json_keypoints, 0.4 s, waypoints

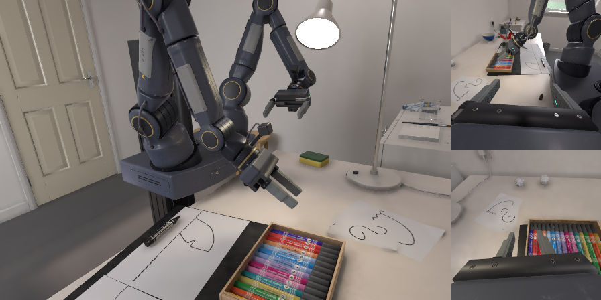R 478 -178 861, 76 20 -62, 26 -97 -1, 46. L 301 126 970, 6 -93 -37, -100 -5 -4, 110. Camera 709 -701 1179, -59 74 -34, 80 60 -7
{"right": {"points": [387.5, -202.1, 935.3, 469.8, -145.7, 860.9, 486.6, -209.5, 860.4]}, "left": {"points": [293.7, 236.8, 1014.9, 236.5, 122.3, 967.6, 366.2, 129.2, 972.6]}}

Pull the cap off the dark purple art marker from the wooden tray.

{"right": {"points": [412.5, -168.6, 909.0, 492.3, -122.5, 825.5, 502.9, -187.6, 825.6]}, "left": {"points": [293.9, 237.3, 1014.9, 236.7, 122.8, 967.6, 366.4, 129.7, 972.8]}}
